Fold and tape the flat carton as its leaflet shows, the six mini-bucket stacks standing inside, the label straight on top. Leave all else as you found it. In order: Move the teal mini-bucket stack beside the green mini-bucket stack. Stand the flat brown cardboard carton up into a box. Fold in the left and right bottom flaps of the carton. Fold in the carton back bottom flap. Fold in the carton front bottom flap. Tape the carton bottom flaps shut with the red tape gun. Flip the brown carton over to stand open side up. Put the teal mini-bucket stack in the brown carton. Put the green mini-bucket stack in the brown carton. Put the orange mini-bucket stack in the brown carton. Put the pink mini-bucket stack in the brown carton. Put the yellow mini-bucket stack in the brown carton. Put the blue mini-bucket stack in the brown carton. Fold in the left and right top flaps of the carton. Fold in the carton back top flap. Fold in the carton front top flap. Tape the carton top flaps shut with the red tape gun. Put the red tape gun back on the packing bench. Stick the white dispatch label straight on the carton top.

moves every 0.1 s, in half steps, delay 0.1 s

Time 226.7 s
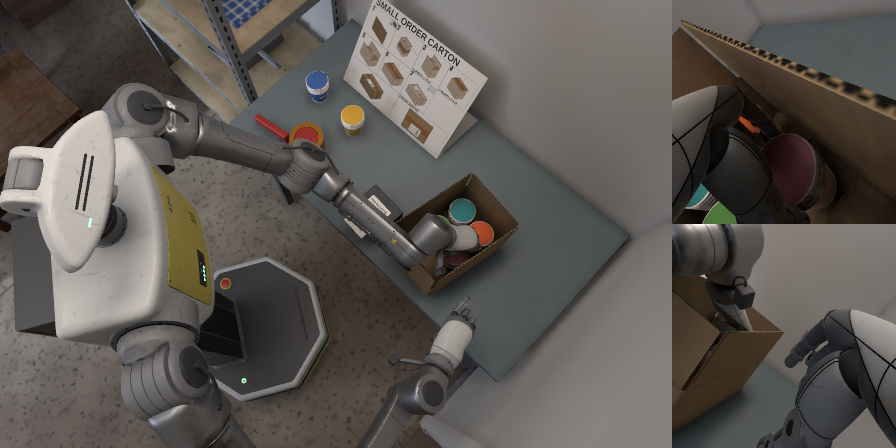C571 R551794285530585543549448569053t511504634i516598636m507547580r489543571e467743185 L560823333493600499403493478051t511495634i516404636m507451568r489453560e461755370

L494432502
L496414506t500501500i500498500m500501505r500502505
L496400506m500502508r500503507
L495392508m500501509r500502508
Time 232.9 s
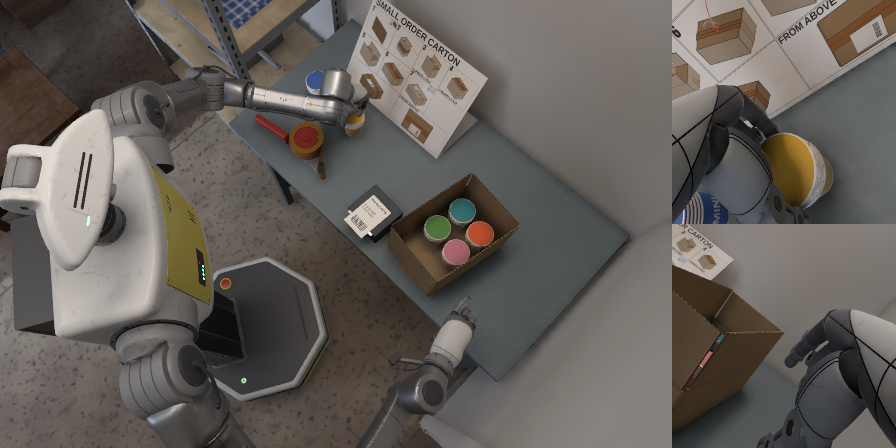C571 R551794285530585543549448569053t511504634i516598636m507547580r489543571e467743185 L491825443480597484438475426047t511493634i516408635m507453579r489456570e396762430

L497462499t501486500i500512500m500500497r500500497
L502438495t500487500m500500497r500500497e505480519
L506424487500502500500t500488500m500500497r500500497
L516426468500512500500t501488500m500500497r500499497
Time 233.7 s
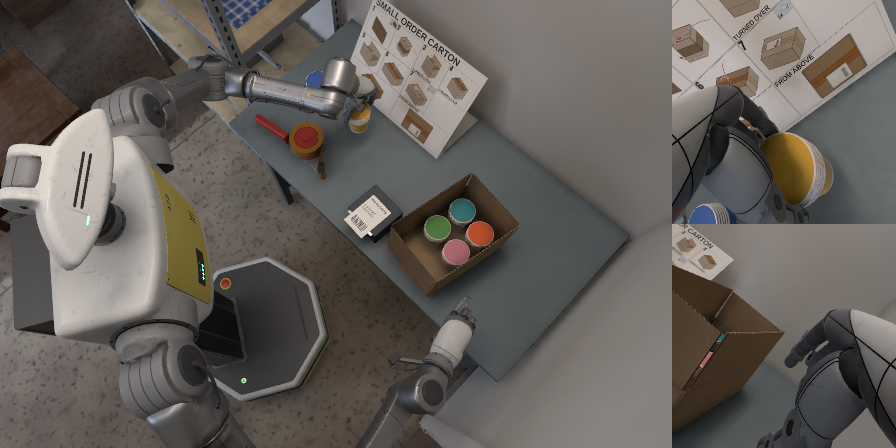C571 R551794286530585543549448569053t511504634i516598636m507547580r489543571e467743185 L497804433478597487428475435045t512491634i516408635m507453572r489455563e401757435

L540448416498532501500t500488500m500499497r500499499
L539450417498528501500t500488500r500499499
L537452413498526501500t500488500e565490486
L536454411498524501500t500488499e566490483
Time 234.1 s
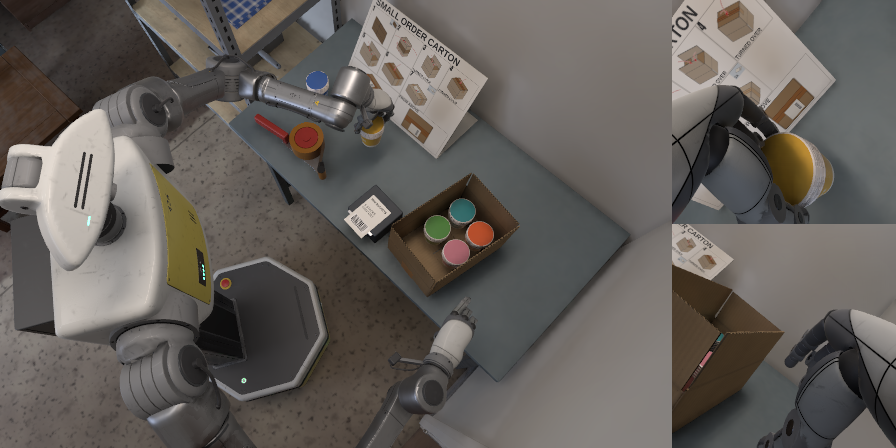C571 R551794285530585543549448569053t511504634i516598636m507547580r489543571e467743185 L506793415475597493416475453045t512491634i516408635m507452568r489454560e413756433

L536458409498522501500t500488499
L534460410499522498500t500488499
L533458408499522498500t500488500
L531460409498522501500t500488500
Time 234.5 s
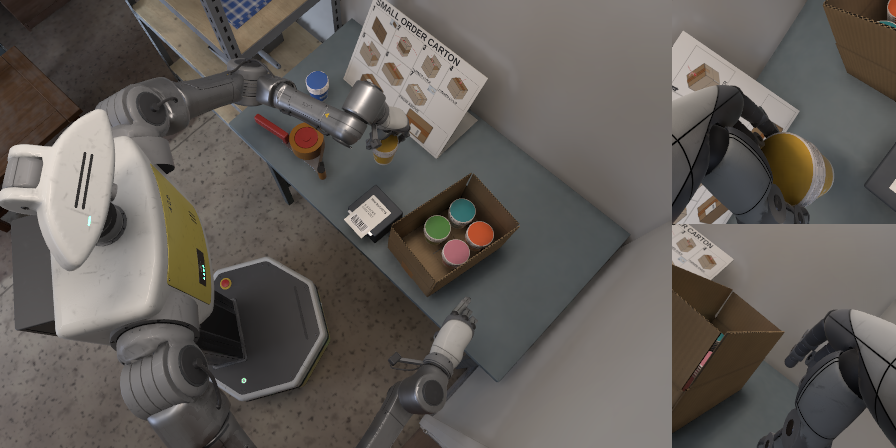C571 R551794285530585543549448569053t511504634i516598636m507547580r489543571e467743185 L514784396475597497409475468045t512491634i516408635m507452568r489454560e427754428

L534460410498522501500t500488500
L534460410500522500500t500488500
L534458410500522500500t500488500
L532458411500522500500t500488500
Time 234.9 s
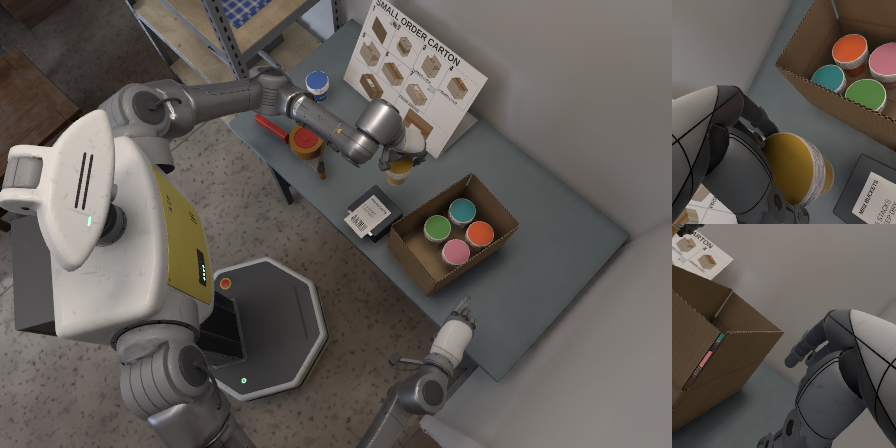C571 R551794285530585543549448569053t511504634i516598636m507547580r489543571e467743185 L522776376474597501405475483046t512491634i516408635m507452568r489454560e442752419

L532460411497522499500t500488499
L532462411497520499500t500488499
L532468411499520498500t500488499e561468447
L539484412499514498500t499488500
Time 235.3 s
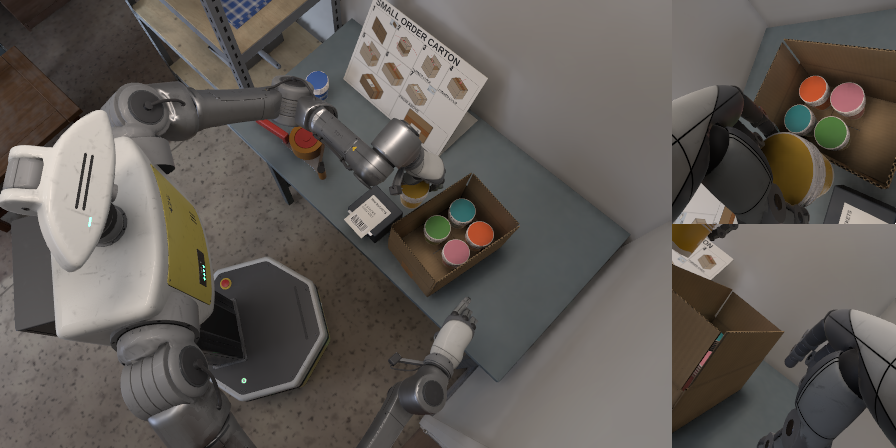C571 R551794285530585543549448569053t511504634i516598636m507547580r489543571e467743185 L530768357474596505403474499045t512491634i516408635m507452568r489454560e456747408

L543500417497508499500t499488500
L536510432t499488500
L525512454499502498500t499488499
L511506479t499488499
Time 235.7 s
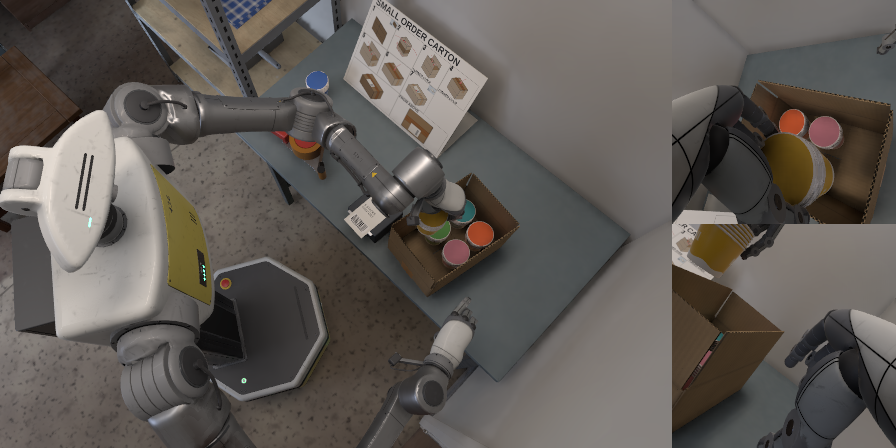C571 R551794285530585543549448569053t511504634i516598636m507547580r489543571e467743185 L539767339474596507404474506046t512491634i516408635m507452568r489454560e466742395

L500500496t499488499
Lt499488500
Lt499488500
Lt499488500
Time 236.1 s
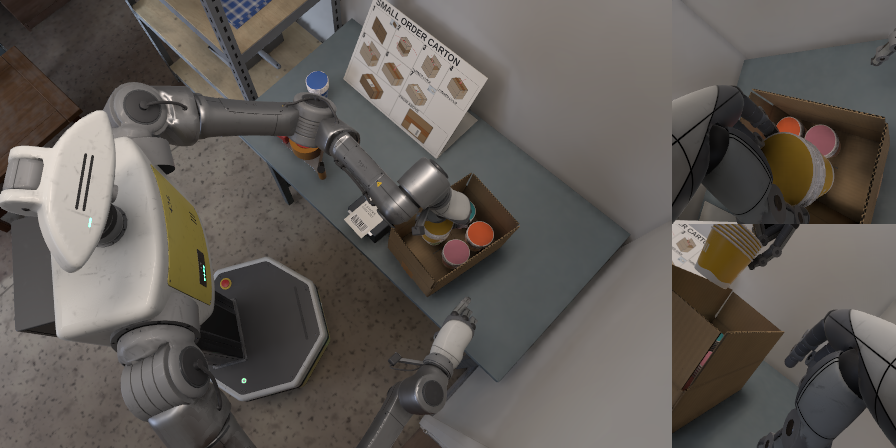C571 R551794285530585543549448569053t511504634i516598636m507547580r489543571e467743185 L540768336475597507404475507045t512491634i516408635m507452568r489454560e467742393

Lt499488499
L494508502t499488499
L486526508t499488499
L476552511t499488500
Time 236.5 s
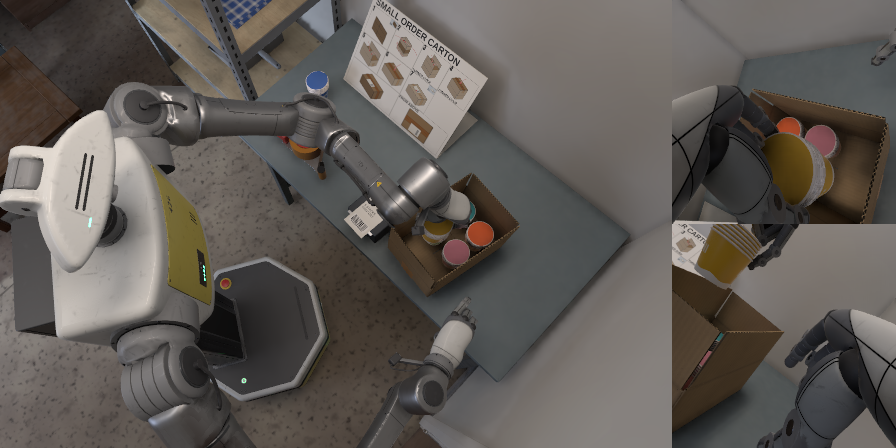C571 R551794285530585543549448569053t511504634i516598636m507547580r489543571e467743185 L540769336475597507403475507045t512491634i516408635m507452568r489454560e467742393

L469576514t499488500
L468588512t499488500
L474594510t499488499i501513499
L479594508t499488499e467532504
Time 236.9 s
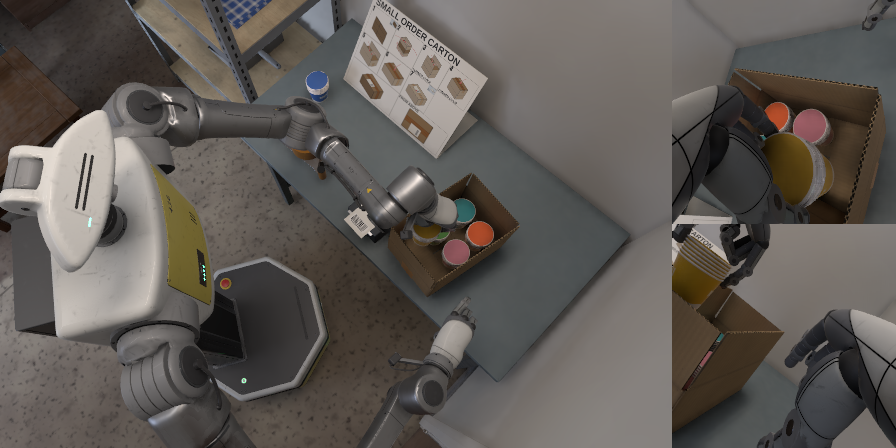C571 R551794285530585543549448569053t511504634i516598636m507547580r489543571e467743185 L535784338475597507403475507046t512491634i516408635m507452568r489454560e459750395

L485590506t499488499e473528502
L489584504t499487500
L493578503t499487500i501512500
L497570503t499487500
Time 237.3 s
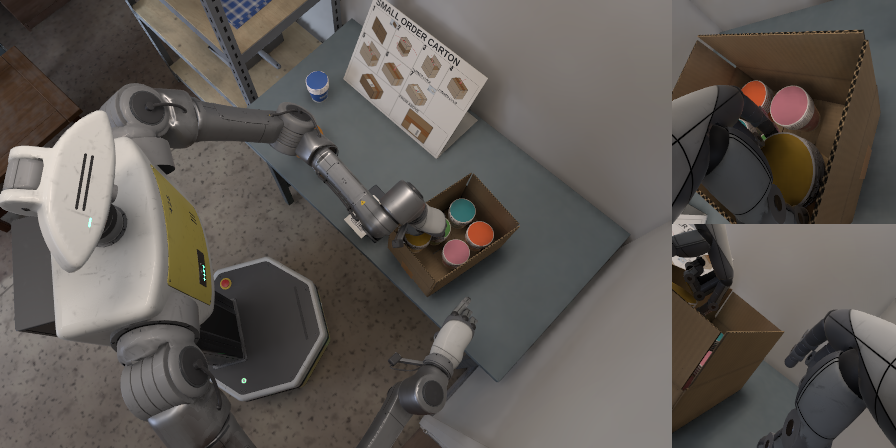C571 R551794285530585543549448569053t511504634i516598636m507547580r489543571e467743185 L532804339475597507404474507046t512492634i516408635m507452568r489454560e453757395

L496566501t499487500
L498556501t499488499
L498544501t499488499
L498530501t499488499
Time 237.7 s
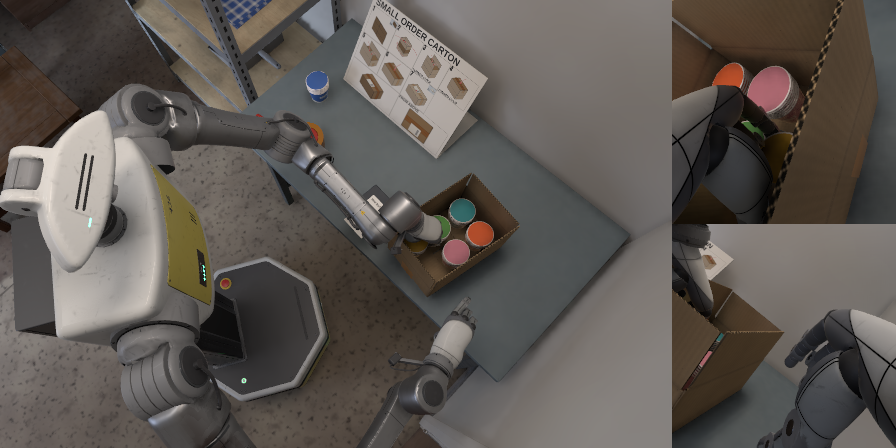C571 R551794285530585543549448569053t511504634i516598636m507547580r489543571e467743185 L532819340475596507404474507045t512491634i517408636m507452568r489454560e450761392

L496518501t499488499
L496510501t499494500i500506500
Lt500500501i500500501
Lt500501500i500499500
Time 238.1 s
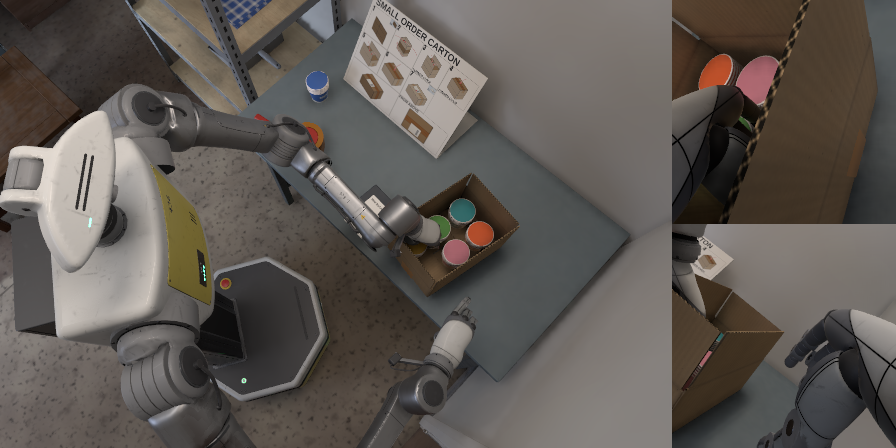C571 R551794285530585543549448569053t511504634i516598636m507547580r489543571e467743185 L532824339475597507403475507046t512492634i517408636m507452568r489454560e449763391

Li500499500
hold
Lt500501500i500499500
Lt499503500i500497500
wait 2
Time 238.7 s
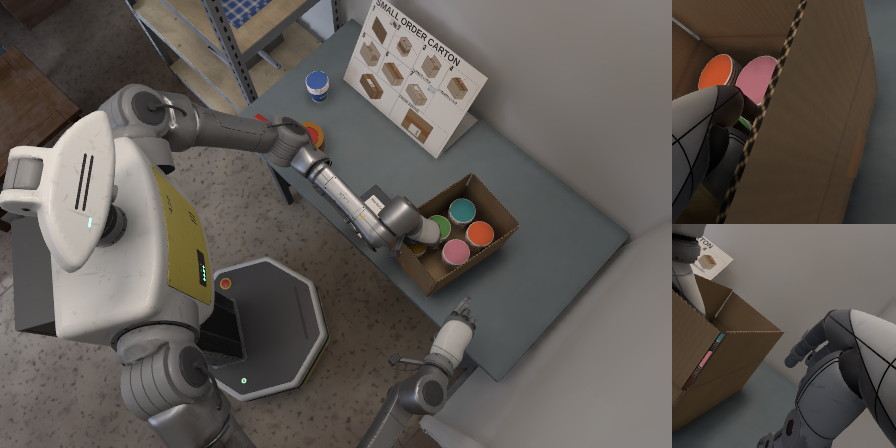C571 R551794285530585543549448569053t511504634i516598636m507547580r489543571e467743185 L532824339475597507403475507050t511495634i517405636m507452568r489454560e448763391

Lt500499500
hold
hold
L498486501
L498468501
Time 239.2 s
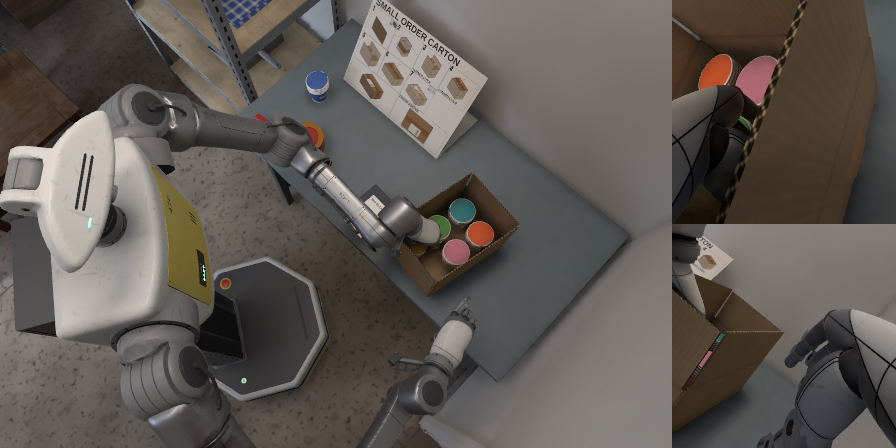C571 R551794285530585543549448569053t511504634i516598636m507547580r489543571e467743185 L532824339475597507403475507052t511495634i517403636m507452568r489454560e448763391

L499448503e515482511
L498432501e518478514
L503414501i500499500m500501505r500502504e526472511
L506402500t500501500m500501506r500503507e531468509
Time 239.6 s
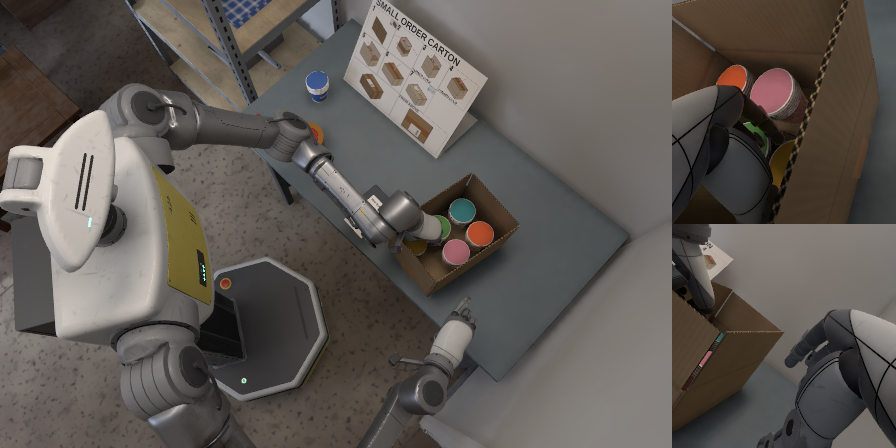C571 R551794285530585543549448569053t511504634i516598636m507547580r489543571e467743185 L532814339476597507403475507051t511495634i517403636m507452568r489454560e450760394

L508394499m500499508r500502509
L508396499m500500507r500501506
L508410499m500500506r500500504
L503432503501498502500t500502500i500498500r500500502
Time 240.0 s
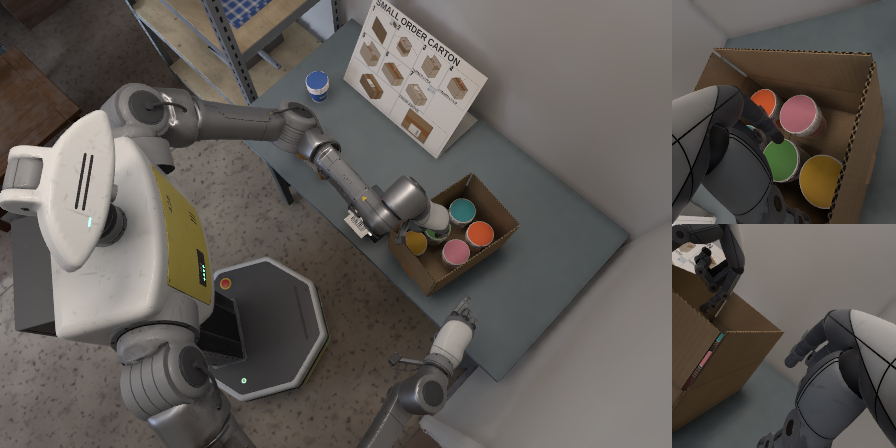C571 R551794285530585543549448569053t511504634i516598636m507547580r489543571e467743185 L534793339476597507403476507052t511496634i517403636m507452576r489457569e456754396

L490456519500492500500t499505500i499494500r500500502
L476468539500484500500t499508500i500491500
L462468562499476498500t499507500m500500501
L451462579499470498500
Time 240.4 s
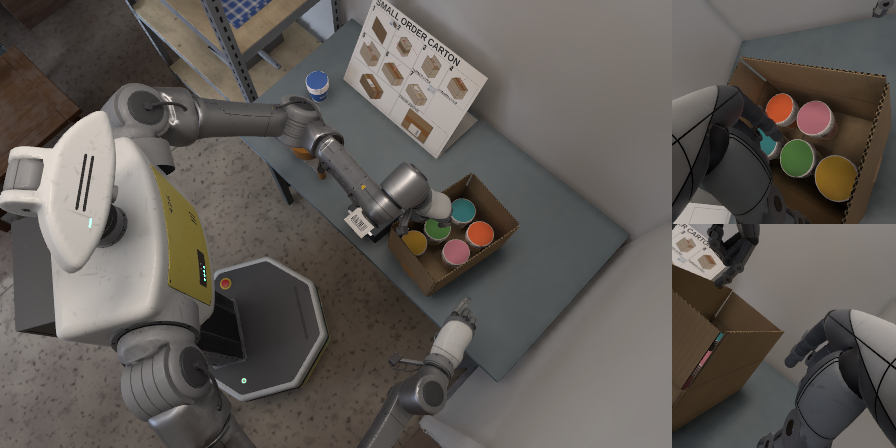C571 R551794285530585543549448569053t511504634i516598636m507547580r489543571e467743185 L533782343476597505403476501060t510500634i516396636m507453580r489457571e457751399

L445470585499466498500e458510553
L443482586502468499500
L439500588502472499500
L437516586500474500500
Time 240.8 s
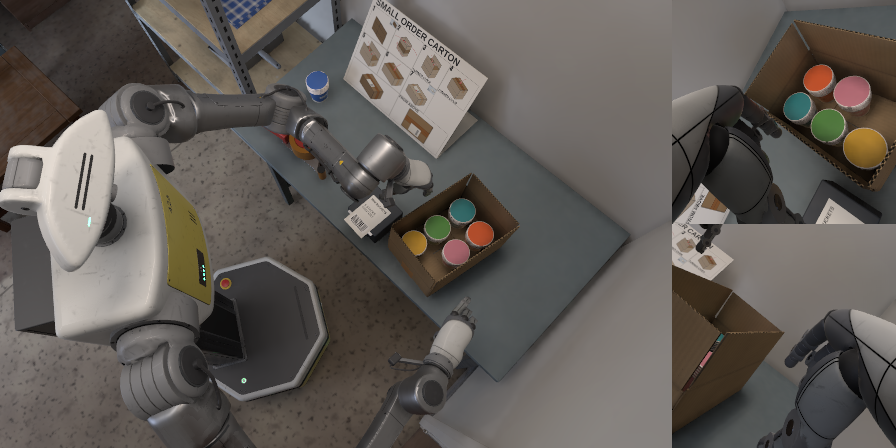C571 R551794285530585543549448569053t511504634i516598636m507547580r489543571e467743185 L522776360478598499405478479066t510505634i517393636m507453580r489457571e447754410

L435524587500476500500
L437526586500476500500
L440528590502476499500
L443528591502478499500
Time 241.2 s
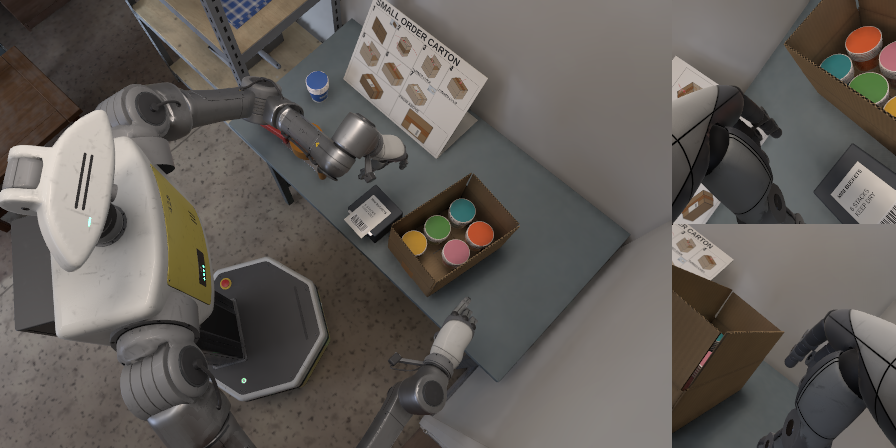C571 R551794285530585543549448569053t511504634i516598636m507547580r489543571e467743185 L509780378480598495410479462066t510505634i517393636m507453580r489457571e430760419

L448526593500478500500e420498544
L453526595499478498500e422494543
L456526596501480497500e425492538
L456526596502480499500
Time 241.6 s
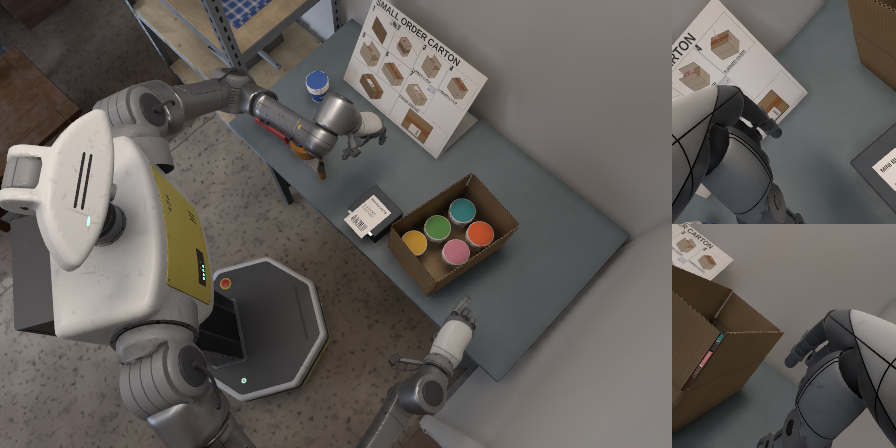C571 R551794285530585543549448569053t511504634i516598636m507547580r489543571e467743185 L498786397482598491417480447066t510505634i517393636m507453580r489457571e412760428

L458524596502480499500
L457526594501480497500
L455526595499480498500
L456524596499480498500
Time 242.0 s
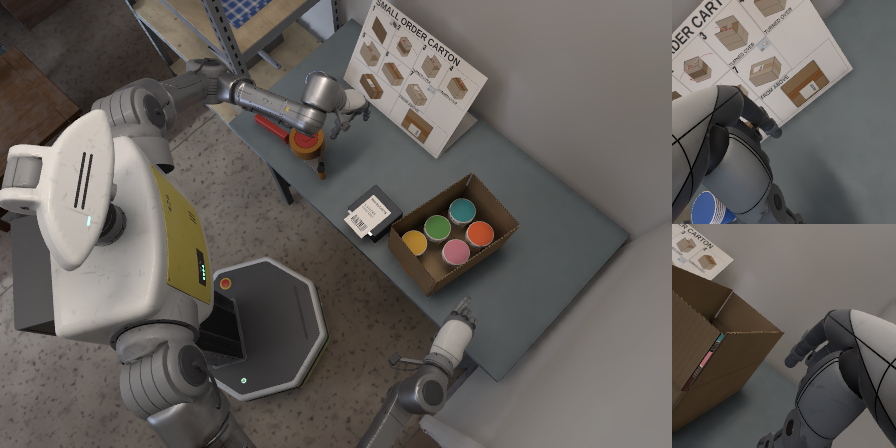C571 R551794285530585543549448569053t511504634i516598636m507547580r489543571e467743185 L489792418484598489426481436066t510505634i517393636m507453580r489457571e395758434

L456524596501480497500e442480516
L456524596501478497500e446480515
L457524594501478497500
L457524594501480497500
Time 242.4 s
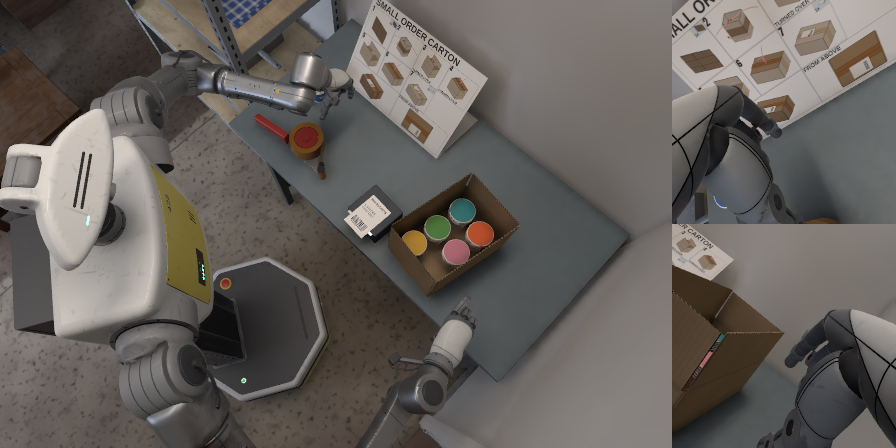C571 R551794286530585543549448569053t511504634i516598636m507547580r489543571e467743185 L480797438488598486436481425066t510505634i517393636m507453580r489457571e382754438

L457526594501480497500
L455526595502480499500
L455524595502480499500
L458522591503480497500e479488506
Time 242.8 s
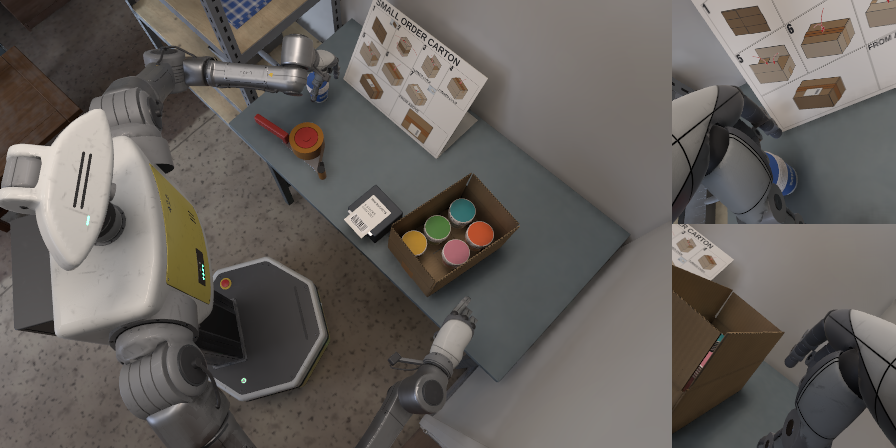C571 R551794286530585543549448569053t511504634i516598636m507547580r489543571e467743185 L471803459491598484448482416066t510505634i517393636m507453580r489457571e373752439

L466518573501484497500
L475512552502488499500
L485506527
L494500507502498499500
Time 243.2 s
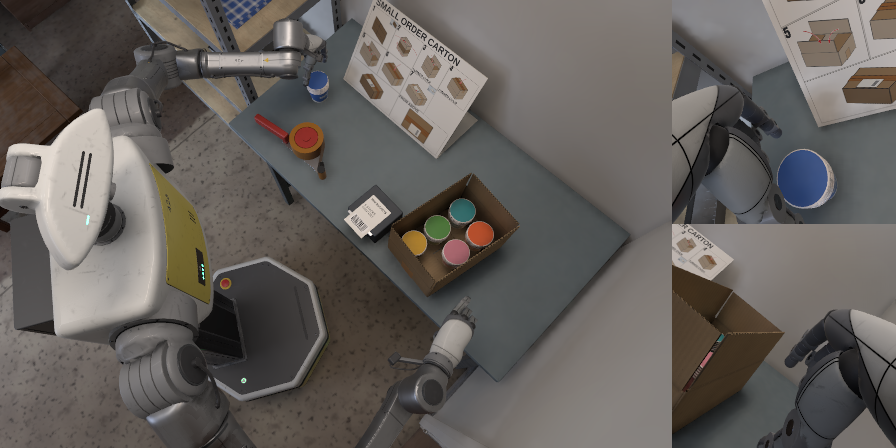C571 R551794286530585543549448569053t511504634i516598636m507547580r489543571e467743185 L464807475494598483459482411065t510504634i517393636m507453580r489457571e369750440

hold
hold
hold
hold
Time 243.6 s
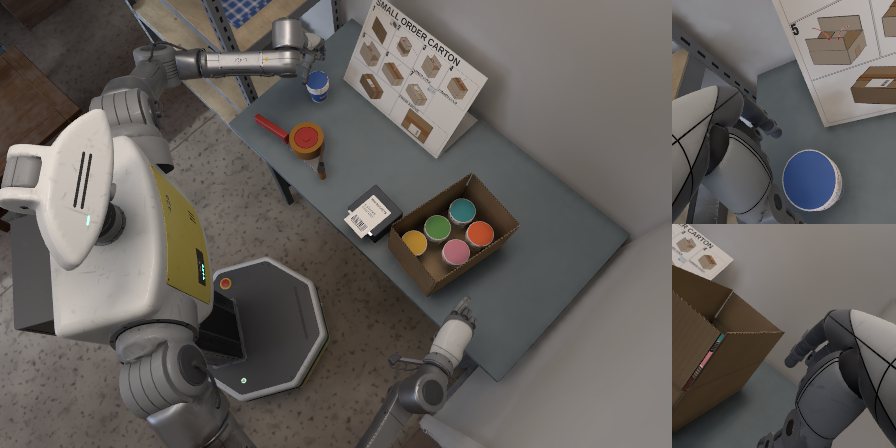C571 R551794286530585543549448569053t511504634i516598636m507547580r489543571e467743185 L463808476494598484459483410065t510504634i517393636m507453580r489457571e368750439

L499498498
L501498497
hold
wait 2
L497516499
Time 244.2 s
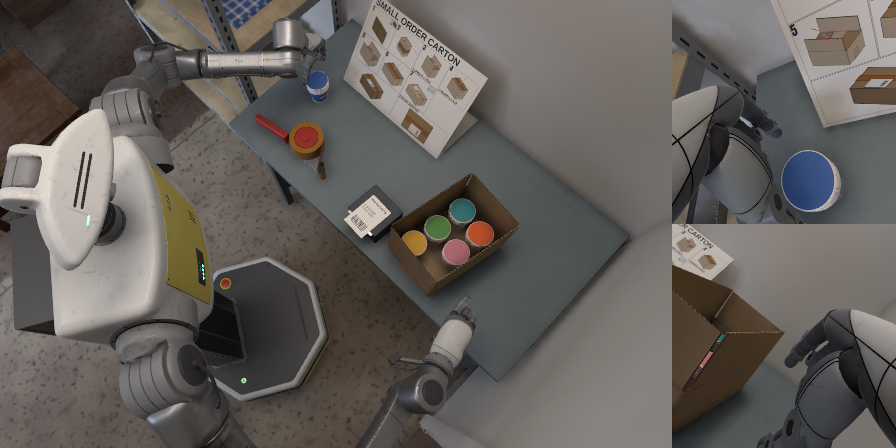C571 R551794286530585543549448569053t511504634i516598636m507547580r489543571e467743185 L463808476494598484459483410065t510504634i517393636m507453580r489457571e369750439

L497534499
L497546499
L499552498
L497550499
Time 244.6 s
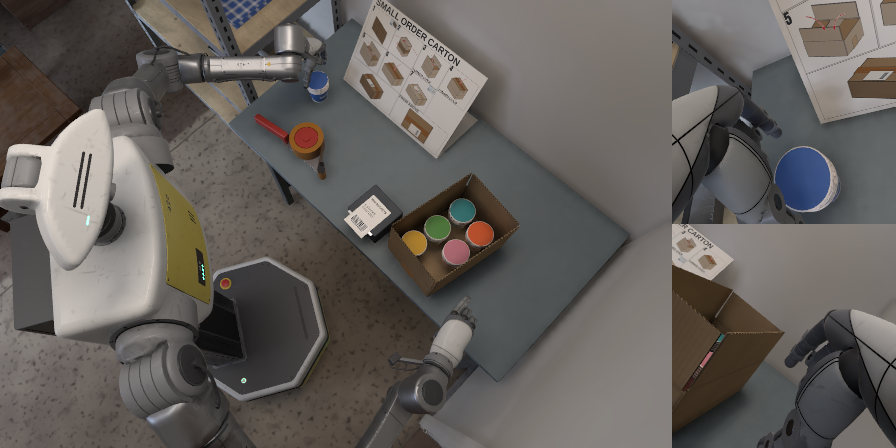C571 R551794286530585543549448569053t511504634i516598636m507547580r489543571e467743185 L463814476494598483459482410065t510504634i517393636m507453580r489457571e370752437

L497542499
L497530499
L499520498
L499510498
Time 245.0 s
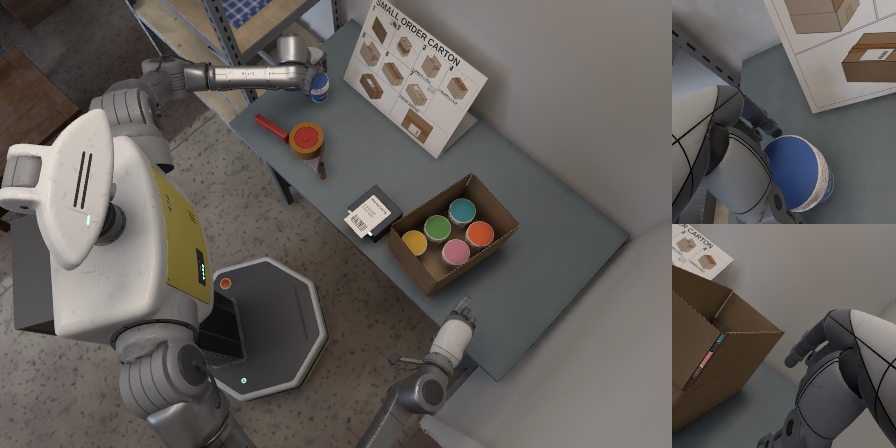C571 R551794286530585543549448569053t511504634i516598636m507547580r489543571e467743185 L463824476494598483459482410065t510504634i517393636m507453580r489457571e371756435

hold
L497498499
Lt500498500i499501500
Lt501495500i500505500
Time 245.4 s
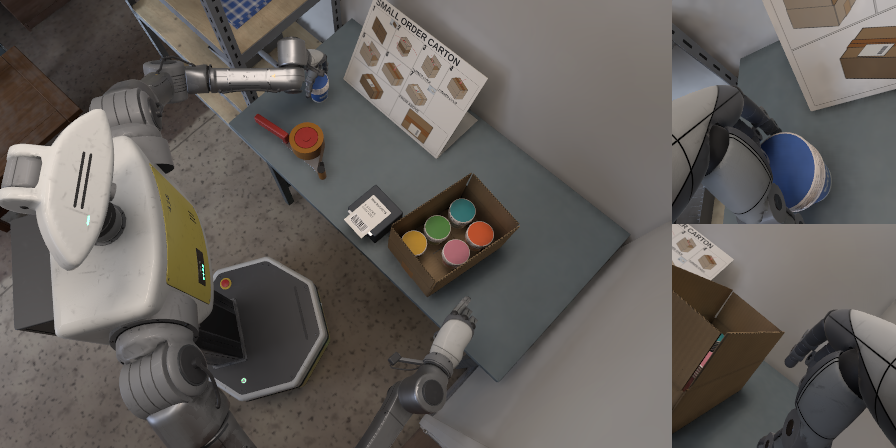C571 R551794286530585543549448569053t511504634i516598636m507547580r489543571e467743185 L463825476494598484459483410065t510504634i517393636m507453580r489457571e371757434

Lt502492500i500508500
Lt502490500i500510500
Lt502490500i500510499
Lt502489500i500510499
Lt501495500i500503500
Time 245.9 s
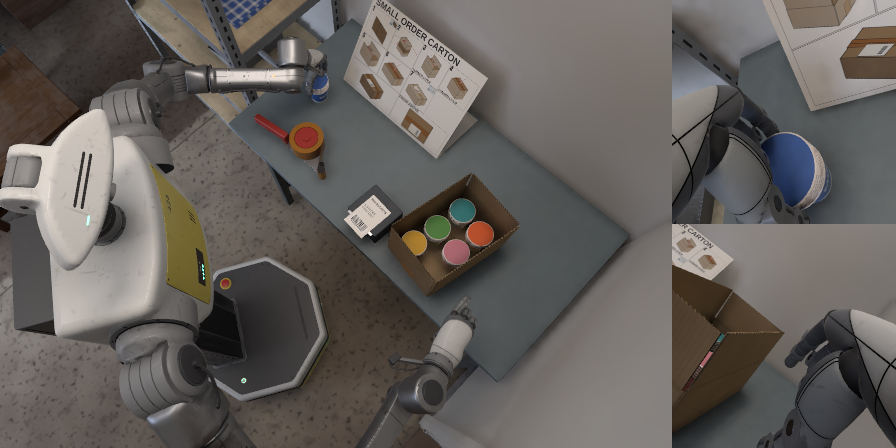C571 R551794286530585543549448569053t511504634i516598636m507547580r489543571e467743185 L463825476494598484459483410049t511494634i516405636m507453580r489457571e371757434

Lt500497500i500502500m500500499
Lt500493500i500507500m500500497r500500498
Lt500489500i501513500r500500497
L499494498t500489500i501512500m500500496r500500497
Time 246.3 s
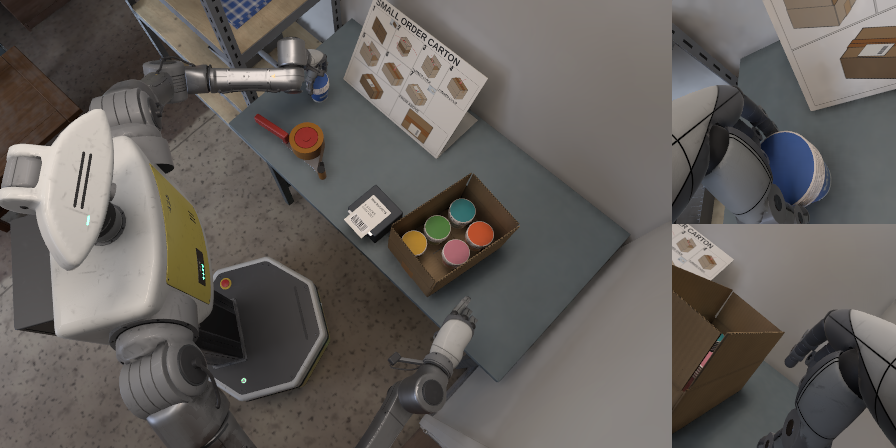C571 R551794286530585543549448569053t511504634i516598636m507547580r489543571e467743185 L463825476494598484459483410046t512491634i516406635m507453579r489457571e371757434

L499480498t500488500i501513500m500500497r500500497
L499460498t500487500m500500497r500500497
L500440494t500487500m500500497r500500497e493476520
L504428483t500488499m500500497r500500497e493472522
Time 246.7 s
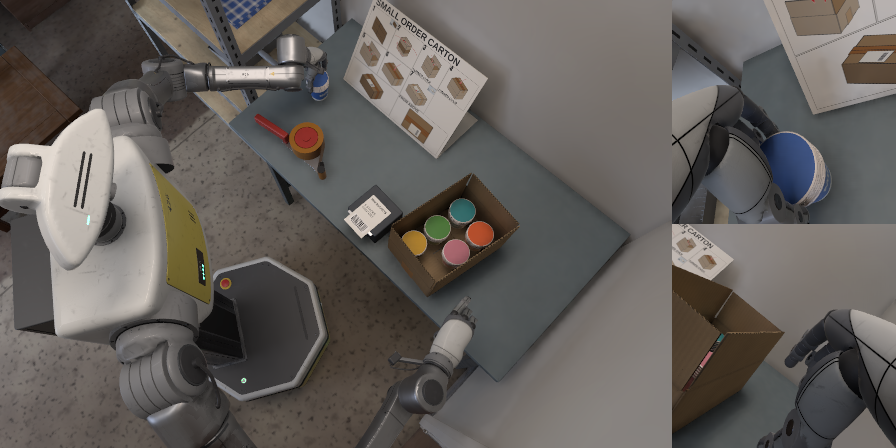C571 R551794286530585543549448569053t511504634i516598636m507547580r489543571e467743185 L463821476494599484459483410044t512491634i517408635m507453575r489457567e371756435

L513430463500510500500t500488499m500500497r500499497
L523438442500518500500t500488499m500500497r500499497
L531448424498522501500t500488500m500500497r500499497
L535452414498524501500t500488500m500500497r500499498
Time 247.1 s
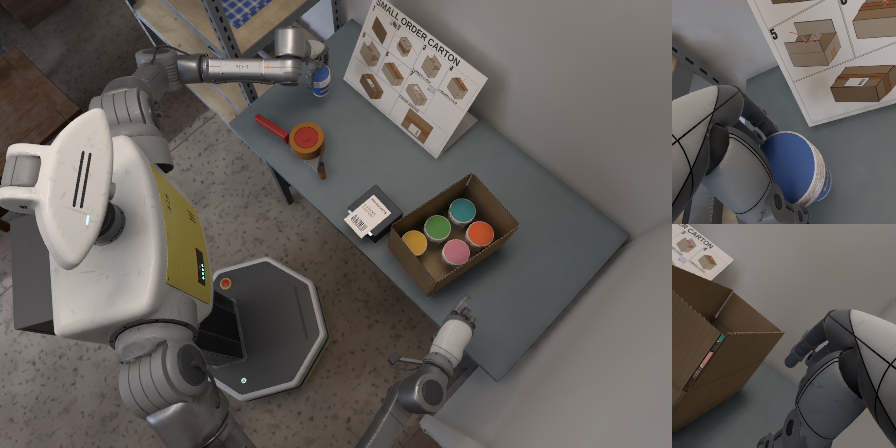C571 R551794286530585543549448569053t511504634i516598636m507547580r489543571e467743185 L466807469494599485454484413044t512490634i517407635m507452571r489456563e369751438

L538456408498526501500t500488500m500499497
L538456408498526501500t500488499r500498499
L538456408498526501500t500488499e540498508
L538456408500526500500t500488499
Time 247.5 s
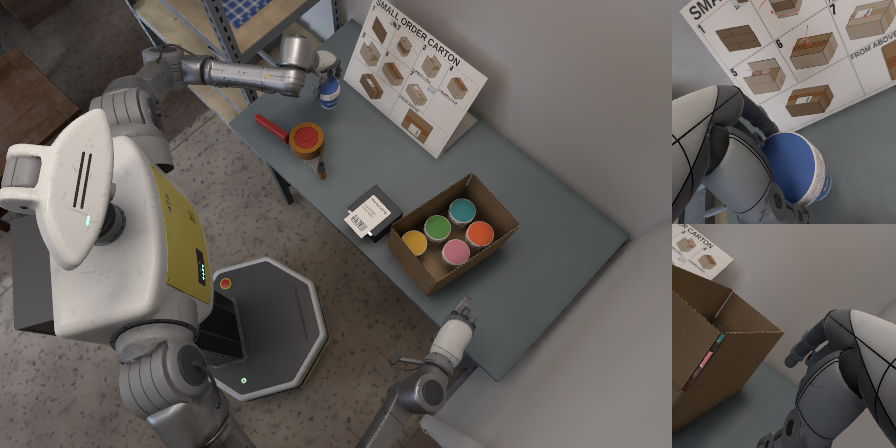C571 R551794286530585543549448569053t511504634i516598636m507547580r489543571e467743185 L474798450491599486439483423045t512490634i517407635m507452568r489454561e374751439

L540460410498524501500t500488499
L546464409498522501500t500488500
L549468410498522501500t500488500
L552472412498520501500t500488500
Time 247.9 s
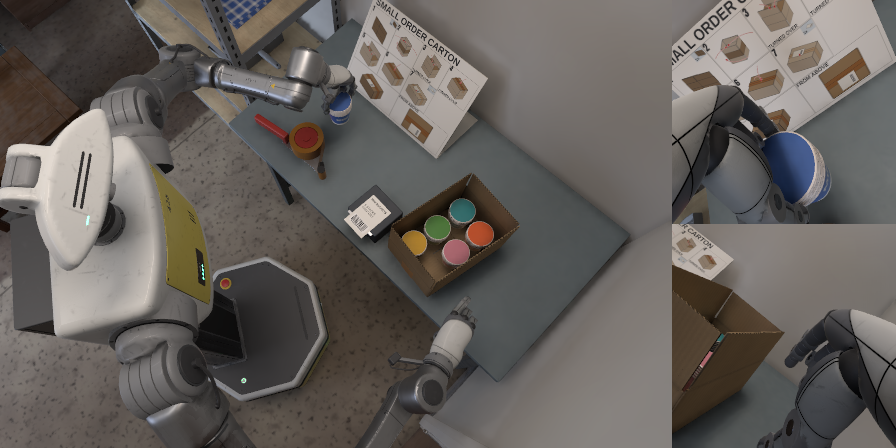C571 R551794286530585543549448569053t511504634i516598636m507547580r489543571e467743185 L484789431488599488426483435045t512490634i517407635m507451568r489453560e385752440

L552472412498520501500t500488499
L552472413499520498500t500488499
L552472413499518498500t500488499
L552472412498518501500t500488499e587502475
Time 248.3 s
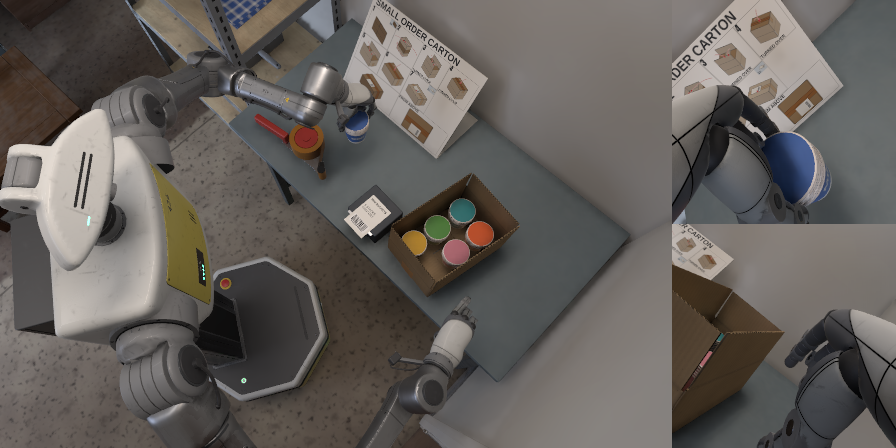C571 R551794286530585543549448569053t511504634i516598636m507547580r489543571e467743185 L495784413487599490417483446045t512490634i517407635m507451568r489453560e401755436

L552472412498520501500t500488499e588498473
L552472413500520500500t500488500e586498467
L550472414499518498500t500488500e584496463
L550472414497518499500t500488500
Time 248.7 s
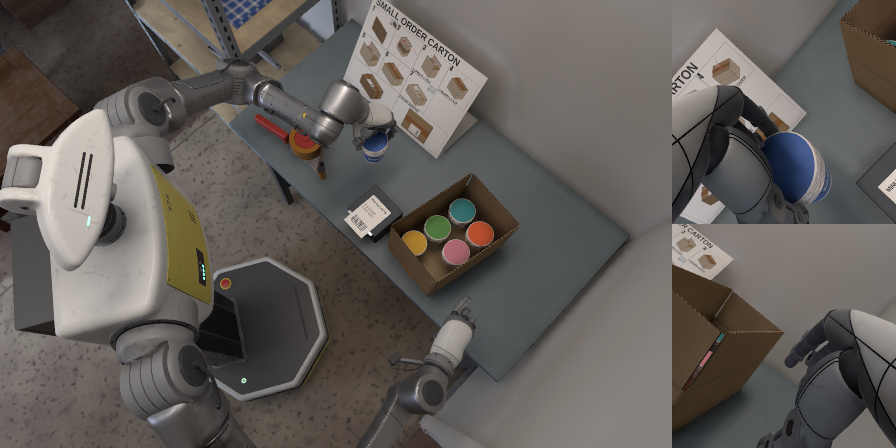C571 R551794285530585543549448569053t511504634i516598636m507547580r489543571e467743185 L507778394485599492411483459045t512490634i517407635m507451568r489453560e420755430

L550472414497520499500t500488499
L550472414500520500500t500488499
L550472414500518500500t500488499
L552472413499518498500t500488499
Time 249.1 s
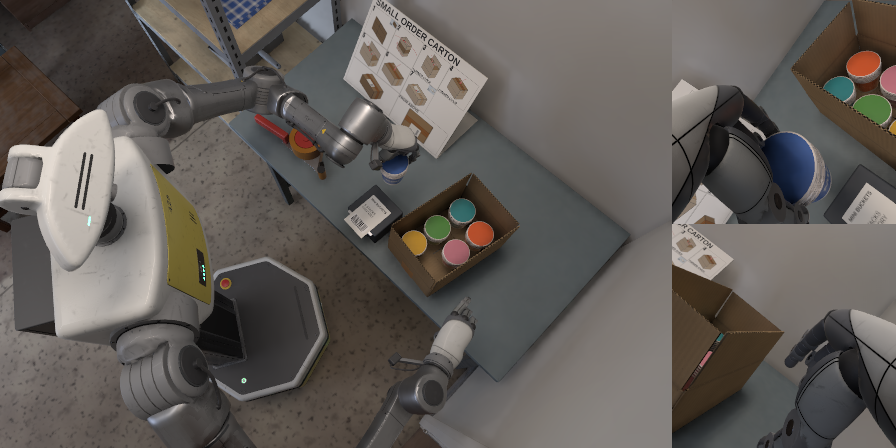C571 R551794285530585543549448569053t511504634i516598636m507547580r489543571e467743185 L519773375484598494406483472045t512490634i517407635m507451568r489453560e438753421

L550472414499520498500t500488500
L550472414499520498500t500488500
L549474415497518499500t500488500
L549478415497518499500t500488499
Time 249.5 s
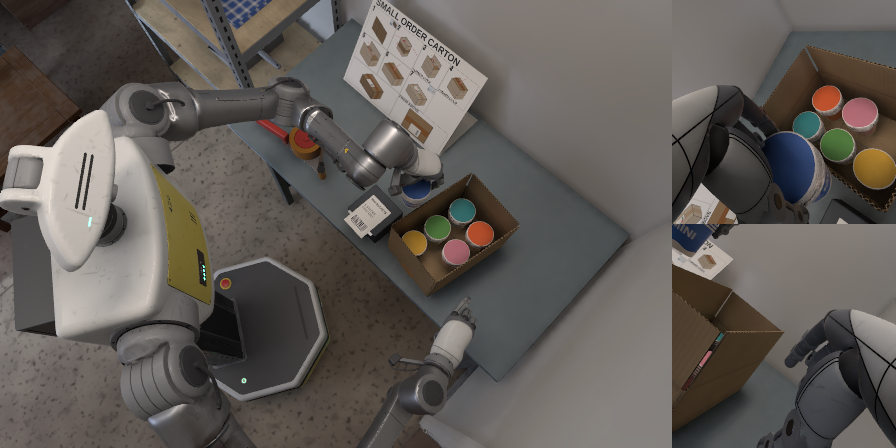C571 R551794285530585543549448569053t511504634i516598636m507547580r489543571e467743185 L531767356483598497403482486045t512490634i517407635m507451568r489453560e454749409

L546494414499516498500t500488499e551472444
L540508416499514496500t500488499
L529514431499510496500t500488499
L519514450499506498500t500488500
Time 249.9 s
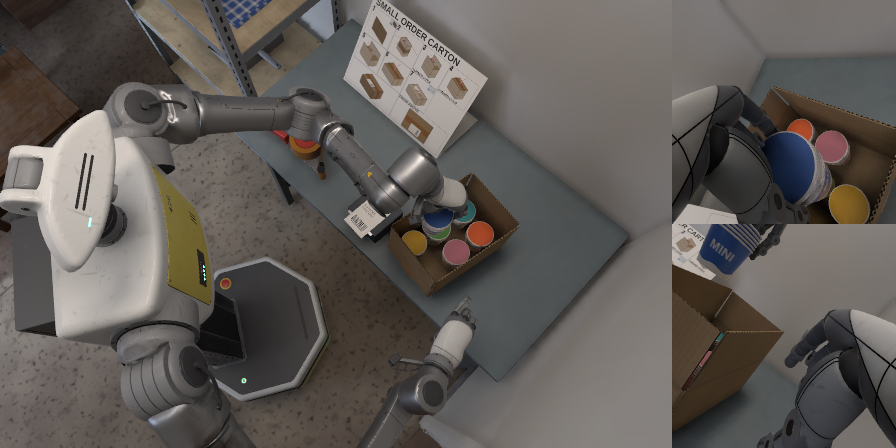C571 R551794285530585543549448569053t511504634i516598636m507547580r489543571e467743185 L541766338482598499402482498045t512490634i517407635m507451568r489453560e465743396

L508510476t500488500
Lt500488500
Lt500488499
L497498503497500499500t500488499
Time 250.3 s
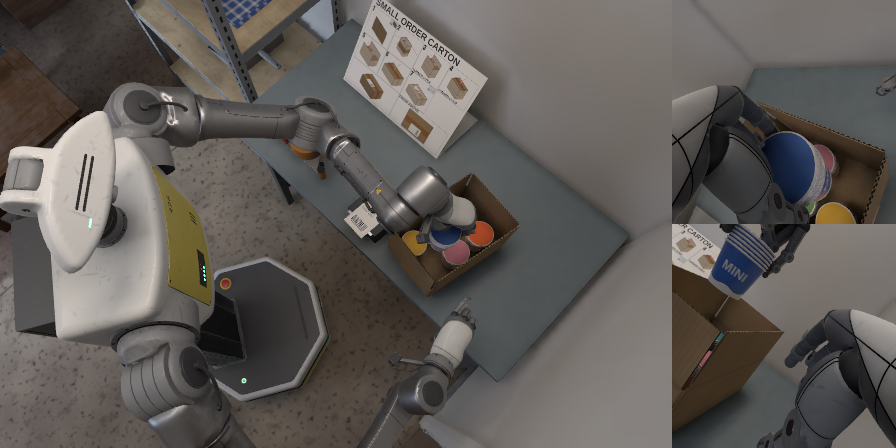C571 R551794285530585543549448569053t511504634i516598636m507547580r489543571e467743185 L544768331482598499402482500045t512490634i517407635m507451568r489453560e468742391

Lt500488499
L497500499t500488499
L495516493t500488499
L495538487t500488500
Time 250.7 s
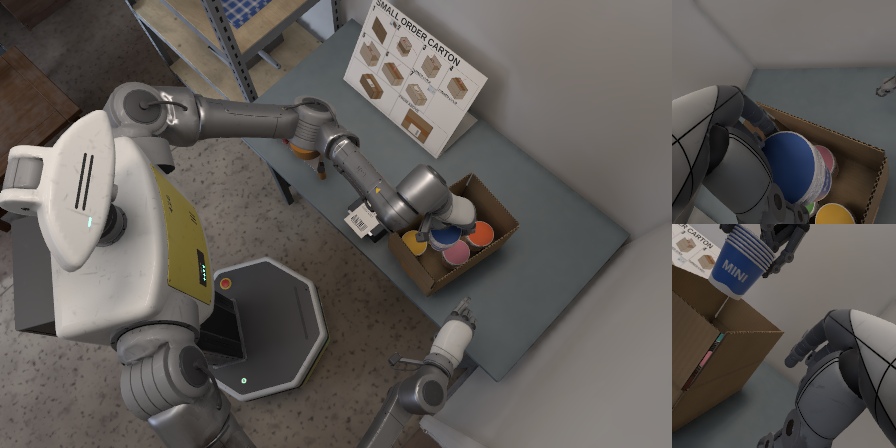C571 R551794285530585543549448569053t511504634i516598636m507547580r489543571e467743185 L544768331483598498402483500045t512490634i517407635m507451568r489453560e467743391

L495564476t500488500
L496582472t500488500
L494590472t500488499
L494594479t500488499
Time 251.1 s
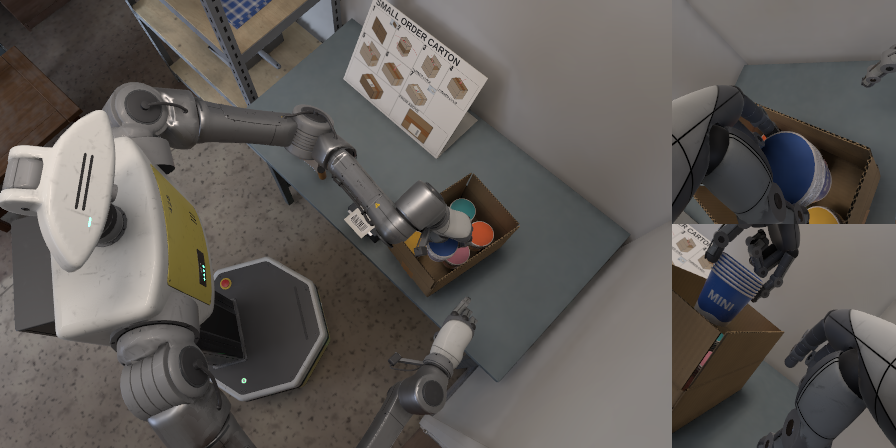C571 R551794285530585543549448569053t511504634i516598636m507547580r489543571e467743185 L544781326482598498402482501045t512490634i517407635m507451568r489453560e465748387

L494592485t500488499e484526480
L495588493t500488499
L497580497t500488500
L497574499t500488500
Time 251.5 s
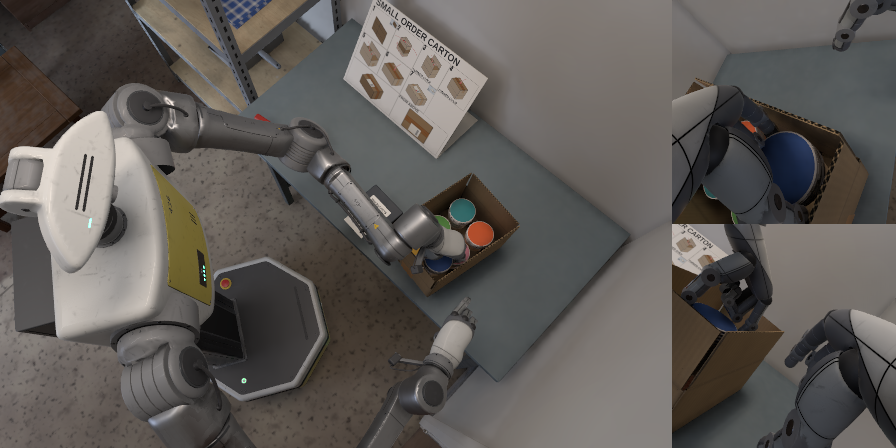C571 R551794285530585543549448569053t511504634i516598636m507547580r489543571e467743185 L544801322482598499402482501045t512490634i517407635m507451568r489453560e461754382

L498568501t500488500
L497564503t500488499
L497552503t500488499
L497536503t500488499
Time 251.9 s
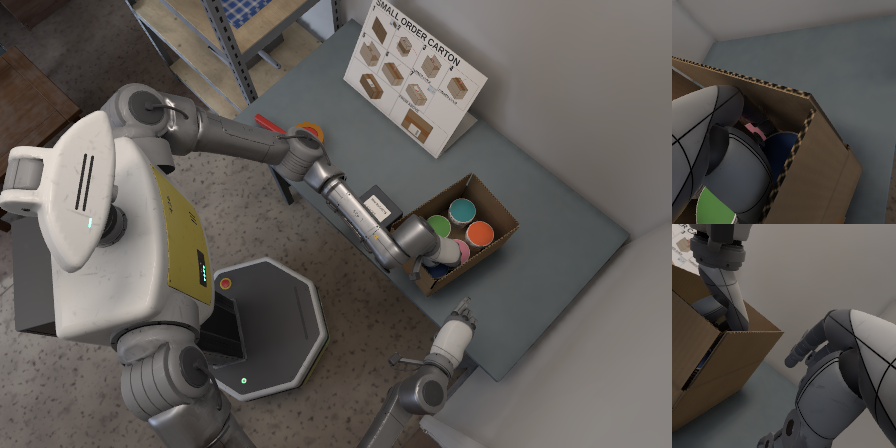C571 R551794285530585543549448569053t511504634i516598636m507547580r489543571e467743185 L544817322482598498402482501045t512490634i517407635m507451568r489453560e458758378

L496524501t500488499
L496516501t499491500i500509500
Lt500497500i500503500
Lt500501500i500499500
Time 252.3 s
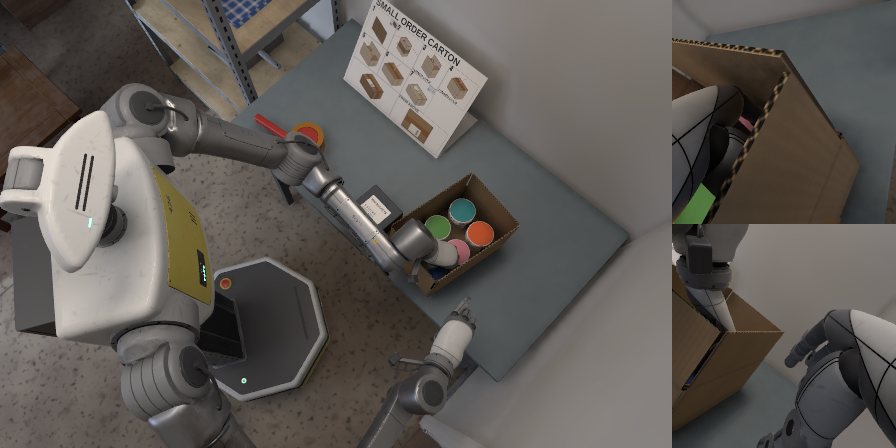C571 R551794285530585543549448569053t511504634i516598636m507547580r489543571e467743185 L544823322482598498402482501045t512490634i517407635m507451568r489453560e456760377

hold
Lt500501500i500499500
hold
Lt499503500i500497500
Li500497500
hold
